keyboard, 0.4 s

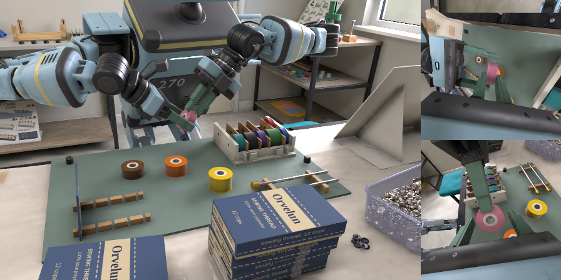R -58 328 790, 74 61 27, 34 0 -94, 74. L -34 304 800, -59 78 -22, 73 63 27, 20. Base. Camera 454, 1 44 90, 100 -2 0

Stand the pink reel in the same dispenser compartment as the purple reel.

R> a20 r7 s9 k1 j3 L> d35 f2 w25 i3 l8 x6
